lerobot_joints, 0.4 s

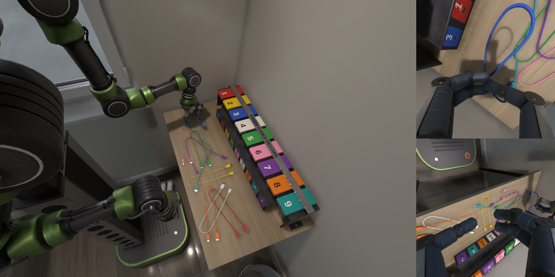R joints -4 -46 136 -9 -79 -77, 231 -156 176, 24 53 -81, 0 84 54, 25, tips 0 -22 130, 12 21 130, -12 21 130. L joints 12 -3 96 9 -113 13, 449 283 95, 32 7 -94, -85 -41 -32, 0, tips 0 6 129, 12 -3 130, -12 -3 130. Torso joints 782. Base. Camera 260 -436 910, 20 54 -82, 95 -33 1
{"right_j1.pos": -3.8, "right_j2.pos": -46.5, "right_j3.pos": 135.8, "right_j4.pos": -8.7, "right_j5.pos": -79.1, "right_j6.pos": -76.9, "right_grip.pos": 20, "right_thumb_x.pos": 0.0, "right_thumb_y.pos": -21.6, "right_thumb_z.pos": 129.6, "right_index_x.pos": 11.5, "right_index_y.pos": 20.7, "right_index_z.pos": 130.5, "right_middle_x.pos": -11.5, "right_middle_y.pos": 20.7, "right_middle_z.pos": 130.5, "left_j1.pos": 12.0, "left_j2.pos": -2.5, "left_j3.pos": 95.6, "left_j4.pos": 8.9, "left_j5.pos": -112.9, "left_j6.pos": 13.4, "left_grip.pos": 0, "left_thumb_x.pos": 0.0, "left_thumb_y.pos": 5.5, "left_thumb_z.pos": 128.5, "left_index_x.pos": 11.5, "left_index_y.pos": -2.6, "left_index_z.pos": 130.5, "left_middle_x.pos": -11.5, "left_middle_y.pos": -2.7, "left_middle_z.pos": 130.2, "t1.pos": 782.0, "forward.pos": 0.0, "left.pos": 0.0, "turn_left.pos": 0.0}

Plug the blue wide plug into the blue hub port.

{"right_j1.pos": -3.8, "right_j2.pos": -46.4, "right_j3.pos": 135.8, "right_j4.pos": -8.7, "right_j5.pos": -79.1, "right_j6.pos": -76.9, "right_grip.pos": 20, "right_thumb_x.pos": 0.0, "right_thumb_y.pos": -21.8, "right_thumb_z.pos": 129.7, "right_index_x.pos": 11.5, "right_index_y.pos": 20.7, "right_index_z.pos": 130.2, "right_middle_x.pos": -11.5, "right_middle_y.pos": 20.7, "right_middle_z.pos": 130.2, "left_j1.pos": 11.3, "left_j2.pos": 3.6, "left_j3.pos": 81.4, "left_j4.pos": 7.0, "left_j5.pos": -113.3, "left_j6.pos": 11.1, "left_grip.pos": 0, "left_thumb_x.pos": 0.0, "left_thumb_y.pos": 2.8, "left_thumb_z.pos": 127.1, "left_index_x.pos": 11.5, "left_index_y.pos": 0.5, "left_index_z.pos": 128.5, "left_middle_x.pos": -11.5, "left_middle_y.pos": 0.1, "left_middle_z.pos": 128.5, "t1.pos": 782.0, "forward.pos": 0.0, "left.pos": 0.0, "turn_left.pos": 0.0}
